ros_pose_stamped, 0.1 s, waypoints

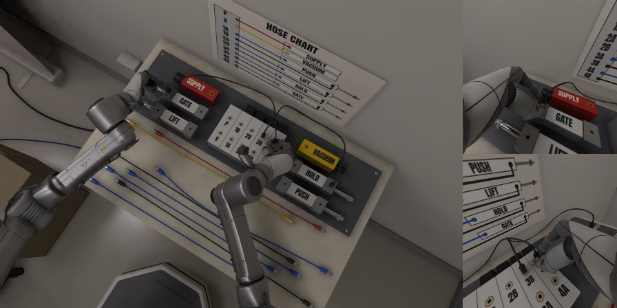R 832 -74 78, 55 38 -74, 57 -82 1, 0, tips 17 39 134, 18 61 136, 7 49 68, -11 46 60. L 809 295 72, 43 -51 -75, -77 -64 0, 0, tips 16 -38 134, 18 -60 136, 7 -49 67, -11 -47 61. Base. Camera 529 -104 1087, 20 12 -97, 51 -86 0
right_pose: {position: {x: 0.8315, y: -0.0742, z: 0.0782}, orientation: {x: -0.890, y: -0.283, z: -0.343, w: 0.104}}
right_gripper: {position: 0.0000}
right_thumb: {thumb_x: 0.0166, thumb_y: 0.0390, thumb_z: 0.1344}
right_index: {index_x: 0.0176, index_y: 0.0611, index_z: 0.1356}
right_middle: {middle_x: 0.0073, middle_y: 0.0486, middle_z: 0.0678}
right_ring: {ring_x: -0.0109, ring_y: 0.0462, ring_z: 0.0605}
left_pose: {position: {x: 0.8088, y: 0.2946, z: 0.0723}, orientation: {x: 0.846, y: -0.397, z: 0.322, w: 0.149}}
left_gripper: {position: 0.0000}
left_thumb: {thumb_x: 0.0165, thumb_y: -0.0382, thumb_z: 0.1344}
left_index: {index_x: 0.0179, index_y: -0.0602, index_z: 0.1356}
left_middle: {middle_x: 0.0074, middle_y: -0.0486, middle_z: 0.0674}
left_ring: {ring_x: -0.0108, ring_y: -0.0469, ring_z: 0.0607}
base: {forward: 0.0000, left: 0.0000, turn_left: 0.000}

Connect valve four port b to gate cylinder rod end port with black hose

right_pose: {position: {x: 0.8320, y: -0.0745, z: 0.0644}, orientation: {x: -0.891, y: -0.282, z: -0.341, w: 0.104}}
right_thumb: {thumb_x: 0.0235, thumb_y: 0.0755, thumb_z: 0.1166}
right_index: {index_x: 0.0242, index_y: 0.0260, index_z: 0.1164}
right_middle: {middle_x: 0.0072, middle_y: 0.0487, middle_z: 0.0678}
right_ring: {ring_x: -0.0109, ring_y: 0.0459, ring_z: 0.0609}
left_pose: {position: {x: 0.8085, y: 0.2938, z: 0.0576}, orientation: {x: 0.847, y: -0.397, z: 0.320, w: 0.149}}
left_thumb: {thumb_x: 0.0215, thumb_y: -0.0754, thumb_z: 0.1174}
left_index: {index_x: 0.0244, index_y: -0.0257, index_z: 0.1162}
left_middle: {middle_x: 0.0073, middle_y: -0.0478, middle_z: 0.0688}
left_ring: {ring_x: -0.0107, ring_y: -0.0460, ring_z: 0.0612}
base: {forward: -0.0003, left: -0.0003, turn_left: 0.001}
